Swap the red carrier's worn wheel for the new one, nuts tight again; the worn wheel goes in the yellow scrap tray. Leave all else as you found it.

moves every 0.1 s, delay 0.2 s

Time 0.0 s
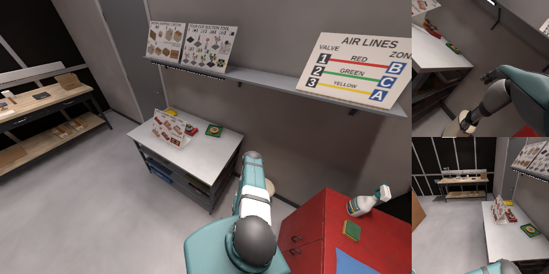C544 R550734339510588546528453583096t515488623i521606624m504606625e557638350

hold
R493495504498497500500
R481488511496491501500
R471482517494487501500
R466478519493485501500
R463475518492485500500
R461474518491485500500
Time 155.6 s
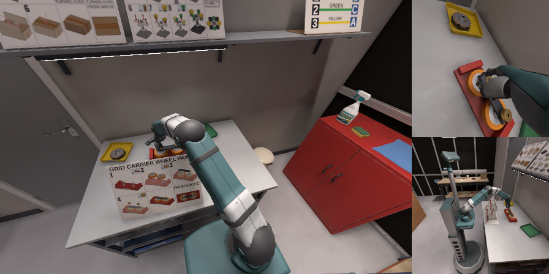C544 R429672395519596477440530574000t532578595i529605623m505540564e490572325

R528500504500504500500i499501500
R527500498500504500500
R519500499i497493503
R508500501500501500500i497495502
hold
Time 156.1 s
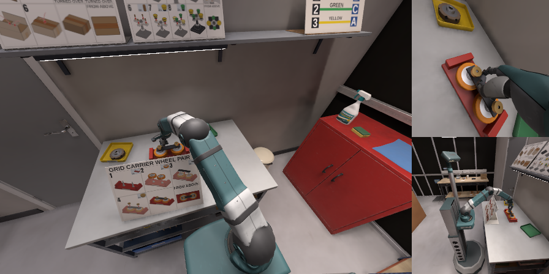C544 R437672400517596476445529578000t532578595i531612620m505540564e492573328

Ri499500500
hold
hold
R499499485500498500500
R496499472500497500500
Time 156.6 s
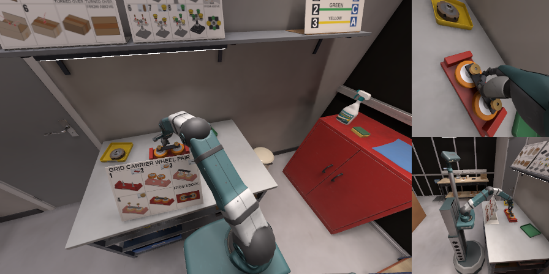C544 R438672400517596476445529578000t532578595i529610621m505540564e493572328

R487499473500496500500
R476500483500495500500
R474501503
R480501520
R495500526500502500500
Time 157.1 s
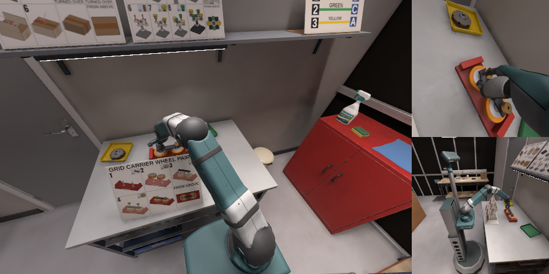C544 R432672391518596477440529575000t532578595i529609621m505540564e492569324

R510500524500504500500
R523500512500504500500i497501500
R528500497500504500500
R521500483500501500500i497497502
R508500474500498500500i499495502
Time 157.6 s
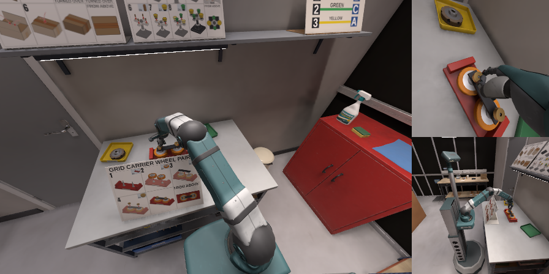C544 R433672400518595476443530577000t532578595i530615619m505540564e491575328

R491500475500496500500i501494503
R477500483500495500500i504495502
R474500502i505498501
R480501519i503501499
R495501526500502500500
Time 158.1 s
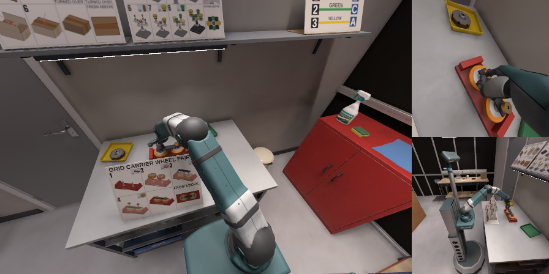C544 R432672391518596477440529575000t532578595i527608623m505540564e492569324

R510500524500504500500i499505498
R523500512500504500500i498503499
R529500500500504500500
R524500498500504500500i496496502
R512499501i497495502
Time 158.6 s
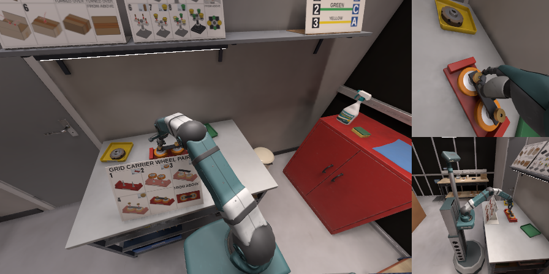C544 R434673400518596477443529577000t532578595i532616618m505540564e491576328

R504500502i498497501
Ri500499501
hold
Ri501500500
R501500498
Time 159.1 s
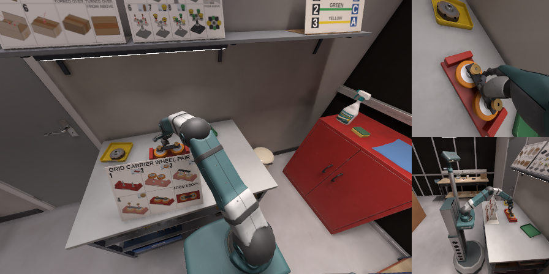C544 R438673400517596476445530578000t532578595i528610621m505540564e493572328

R503500485500499500500
R503499471500497500500
R492498470500496500500
R479499480500495500500
R472501499500496500500
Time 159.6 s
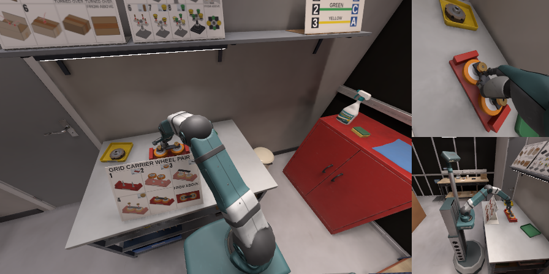C544 R439672392517596477443529577000t532578595i529610621m505540564e494568325

R472501514
R485500523
R500500524500502500500
R511500518500504500500
R518500511500504500500
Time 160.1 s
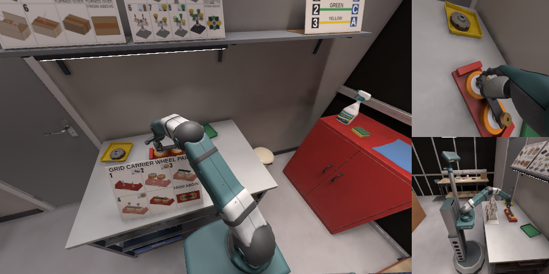C544 R428672395519596477440530574000t532578595i529610621m505540564e489574326

R522500500500503500500i497497501
R523500491500502500500
R520500481i498491504
R513500474500499500500i500489505
R495500475500496500500i501495502
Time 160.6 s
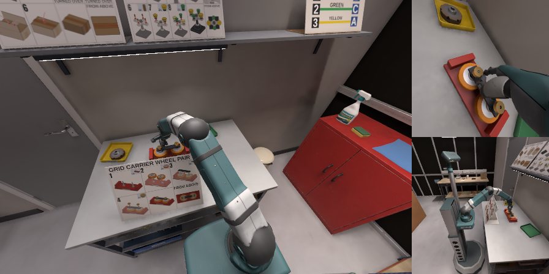C544 R437672398517596476444529578000t532578595i527616619m505540564e492572327

R479500482499495499500i501500500
R472500499499496500500i501502499
R473500514500498500500
R486501523500500500500
R500501524500502500500i500501500
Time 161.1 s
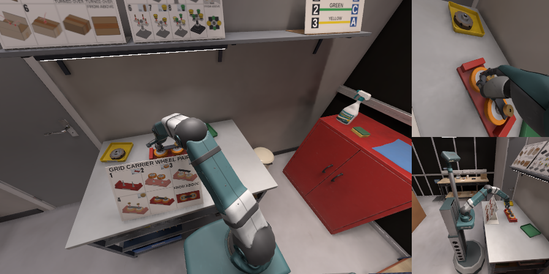C544 R431672391519595477440530574000t532578595i528609622m505540564e491569324

R511500518500504500500
R518500511500504501500
R522499500500503500500
R523499490500502500500i497494502
R521500481
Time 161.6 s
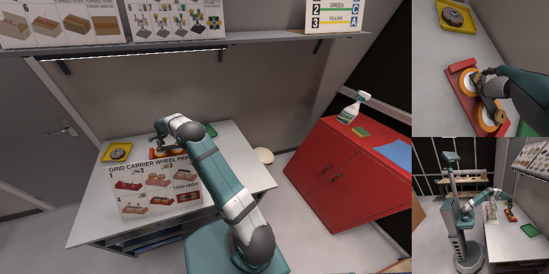C544 R433673400518595476443530577000t532578595i530616619m505540564e490576328

R513500475500499500500
R495500475500496500500i501495502
R479500482500495500500i501500500
R472500498500496500500
R473500514
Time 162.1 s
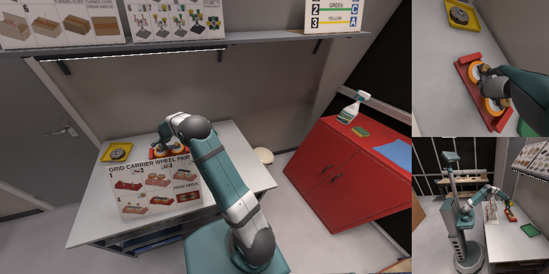C544 R436673390518596477441529576000t532578595i528608622m505540564e493567324

R486501523
R500500524500502500500
R511499518500504500500
R518500511500504500500
R522500501500503500500
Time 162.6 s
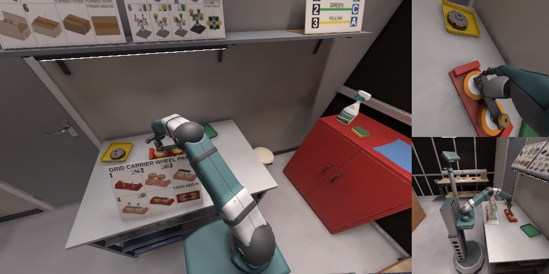C544 R429673398519595477441530575000t532578595i530611620m505540564e489576327

R523500493500503500500i497497502
R518500496
R510500504500501500500i500493503
R504500506500501500500i500495502
Ri501498501
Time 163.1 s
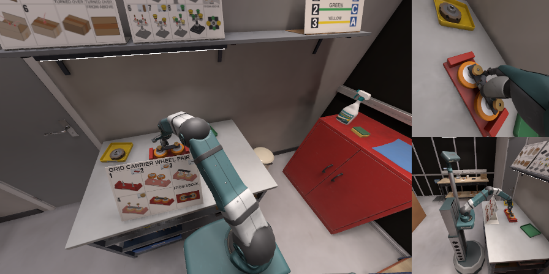C544 R438672399517596476445529578000t532578595i528613621m505540564e493572328

hold
hold
R517498498500502500500
R533496495500504500500
R539495493500505500500
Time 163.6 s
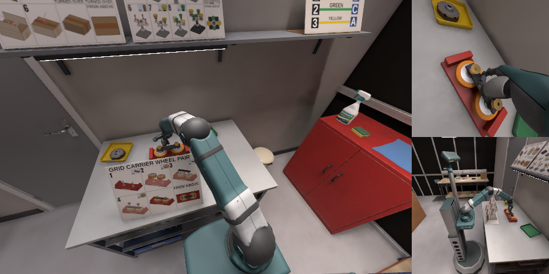C544 R439673400517596476445529578000t532578595i529610622m505540564e494572328

R536498495500505500500
R519500507499504500500
R505500519499503500500
R506501524500503500500
R516501521500504500500i500501499
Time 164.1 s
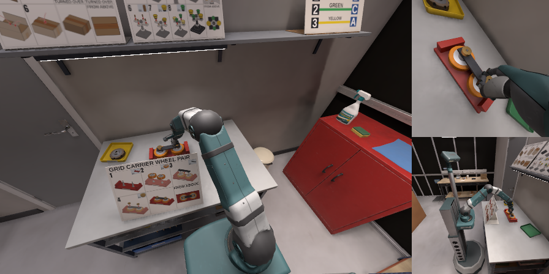C544 R454671400515596474452529583000t532578595i529610622m505540564e501564327

R524500507500504500500
R526500492500503500500i498498500
R517499479500501500500i498496502
R503500473500498500500
R486500477500495500500i501496502
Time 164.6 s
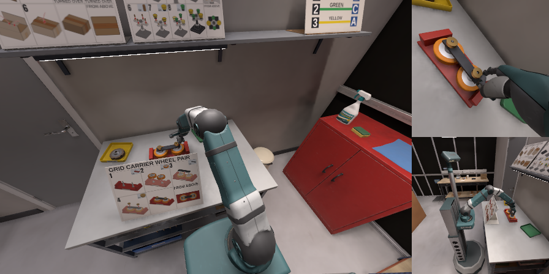C544 R463672404513596474458529586000t532578595i528614619m505540564e504565329

R474500486499494499500i502495502
R473501506i503498500
R482501523i502500500
R499500527500502500500i501503499
R514500523501504501500
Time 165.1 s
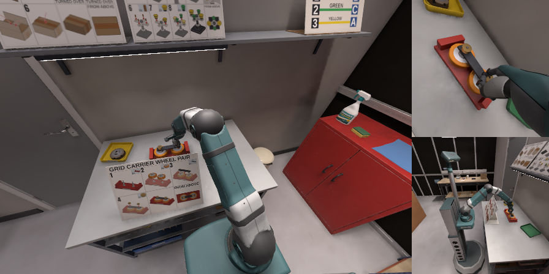C544 R456672400515595474453530583000t532578595i529604623m505540564e502564327

R524500508501505501500i498503499
R527500493500504500500i497500500
R518500480500501500500i497497501
R504500472500498500500
R487500475500496500500i501494502
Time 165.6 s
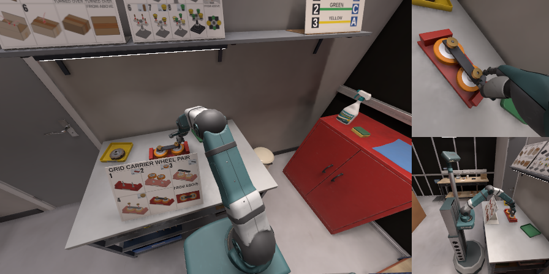C544 R463672404513596474457529586000t532578595i529616619m505540564e504566329

R475500486499494500500i504495502
R474500506i504498501
R481501523500499500500i503500500
R498501527500502500500i501502499
R514500522500504500500i499504499
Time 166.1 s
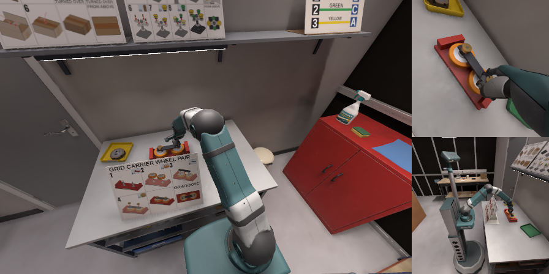C544 R456672400515595474453530583000t532578595i529605623m505540564e503564326

R524500508500505500500i498503499
R528500493500504500500i497500501
R520500480i496497502
R505500472500498500500i497493503
R487501476500495500500i500494503
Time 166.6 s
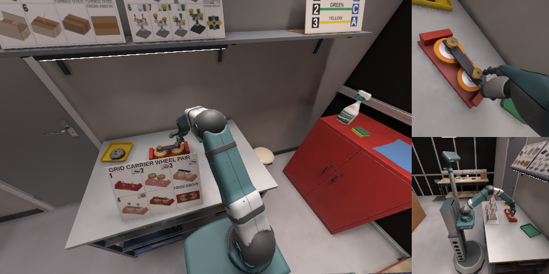C544 R463672404513596473458530586000t532578595i529617618m505540564e504566329

R474501486500494500500i501495502
R474501506i502499500
R483500522i503499500
R499500527500502500500i502501499
R514500523500505500500i501503499
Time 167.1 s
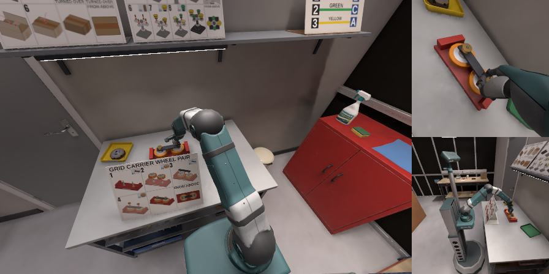C544 R456672400515596475452529583000t532578595i528604624m505540564e502564327

R525500509500505500500i499504499
R530500496500504500500i497501500
R524500494500504500500i496497501
R512500497i497495502
R504500501i498497501
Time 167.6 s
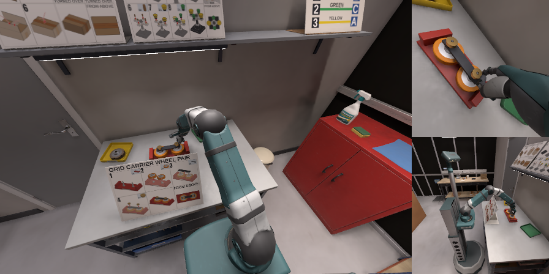C544 R463672405513596474458530586000t532578595i530614620m505540564e504566329

Ri499499501
Ri500499500
R501499500
hold
hold
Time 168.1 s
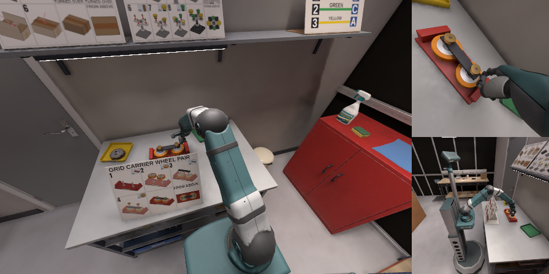C544 R465672405513596473459530586000t532578595i528609621m505540564e506565329

R497500486500498500500
R492500473500496500500
R483499475500495500500
R474500487500495500500
R475501508i502502500
R484501523i501501500
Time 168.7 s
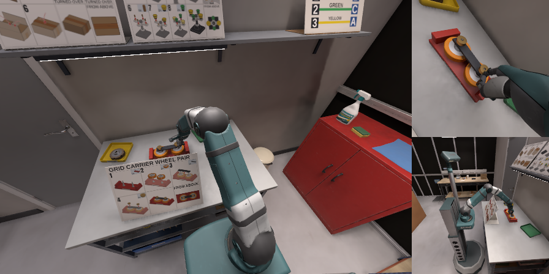C544 R462672398514596474455529584000t532578595i527608621m505540564e504562326

R499500526500502500500
R513500522500504500500
R524500508500505500500i497501500
R527500493500504500500i496498501
R518500480i497496502
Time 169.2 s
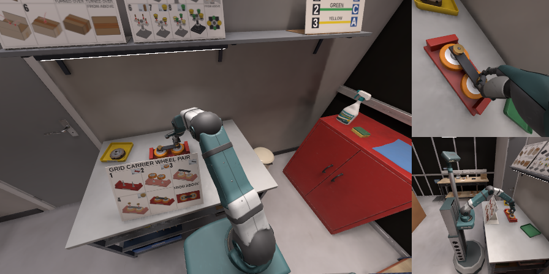C544 R457672406515595474455530584000t532578595i532612620m505540564e502568330

R504500473500498500500
R488500477500495500500i501494503
R475500486500494500500i502494502
R474501506i503498500
R482501522i503499500
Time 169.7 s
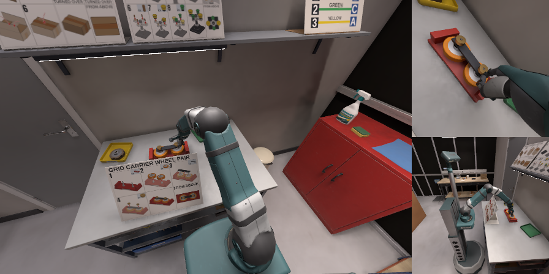C544 R462672398514596474455529584000t532578595i524609622m505540564e504562326

R499501527500502500500i502503499
R514501523500505500500i501504499
R525500509500505500500i499505498
R530500496500505500500i498501500
R524500494i497498501
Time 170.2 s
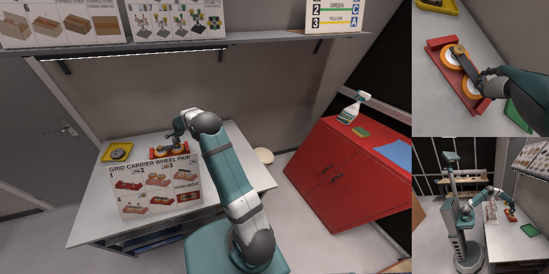C544 R457672406514596474455530584000t532578595i533610621m505540564e502568330

R513500498500502500500i497496502
R505500502i497496502
Ri499498501
Ri500498501
hold
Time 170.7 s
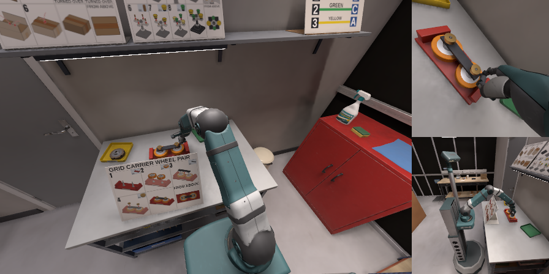C544 R465673405513596474459529586000t532578595i529612621m505540564e506565329

R500500497
R501500484500499500500
R499499471500497500500
R487499472500495500500
R475500484500494500500
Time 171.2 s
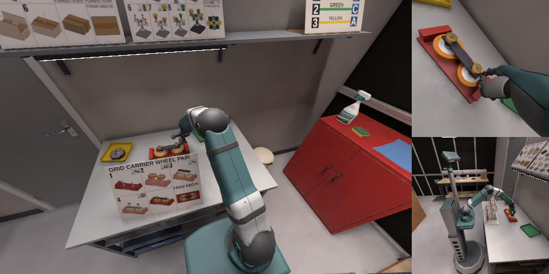C544 R465673404513596473459529586000t532578595i529610622m505540564e506563328

R472501503499496500500
R476500518499498500500
R489500525500500500500
R503500524500503500500
R513500517500504500500
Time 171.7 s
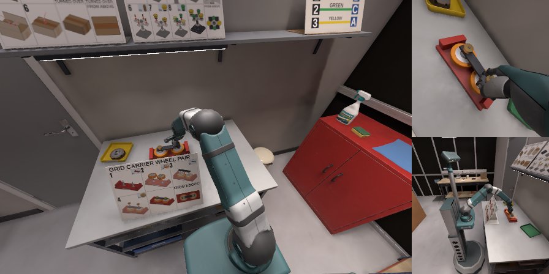C544 R456672397515596474452530583000t532578595i529610622m505540564e501565327

R519500508500504500500
R522500497500503500500
R522500487500502500500i497496502
R517500478500501500500i498493503
R509500473500499500500i500491503
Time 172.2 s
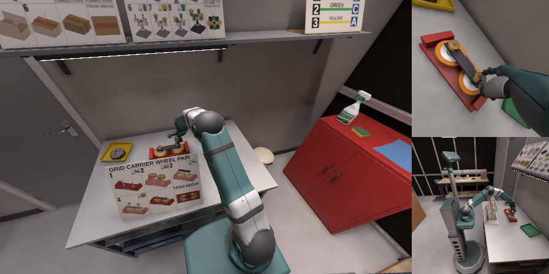C544 R460672405514595473456530585000t532578595i530617618m505540564e504567329

R491500476500496500500i501492502
R477500485500495500500i501498501
R473500502499496500500i501501500
R476500518499497500500
R489501525500500500500
